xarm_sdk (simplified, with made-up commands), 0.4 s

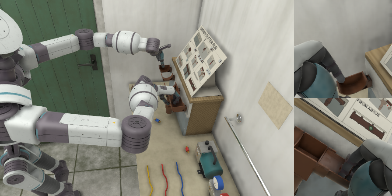R 836 -105 248, 31 -10 -95, 89 -32 33, 20, tips 22 38 153, 34 78 154, 9 79 153. L 946 207 329, 31 -11 -95, -34 -94 0, 19, tips 22 -31 153, 22 -85 155, 8 -54 93. Base. Camera 239 -914 1161, 35 66 -66, 89 -45 2
right.set_servo_cartesian([836.0, -105.4, 248.3, 161.0, -0.5, 70.4])
right.set_gripper_position(142)
right.move_thumb(21.6, 38.2, 152.9)
right.move_index(33.8, 78.2, 154.5)
right.move_middle(8.7, 78.7, 152.9)
left.set_servo_cartesian([945.7, 206.6, 329.1, -179.9, -19.0, -19.8])
left.set_gripper_position(134)
left.move_thumb(21.7, -30.7, 152.9)
left.move_index(22.4, -85.5, 154.7)
left.move_middle(8.5, -54.2, 92.6)
base.move(0.0, 0.0, 0.0)

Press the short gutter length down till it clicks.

right.set_servo_cartesian([833.9, -105.0, 245.8, 162.9, 0.1, 70.5])
right.set_gripper_position(191)
right.move_thumb(21.6, 33.2, 152.9)
right.move_index(33.8, 83.5, 154.6)
right.move_middle(9.8, 83.0, 156.0)
left.set_servo_cartesian([950.8, 206.5, 327.6, -180.0, -18.9, -19.8])
left.move_thumb(21.6, -30.8, 152.9)
left.move_index(22.0, -85.6, 154.7)
left.move_middle(8.4, -54.2, 92.7)
base.move(0.1, 0.1, 0.0)
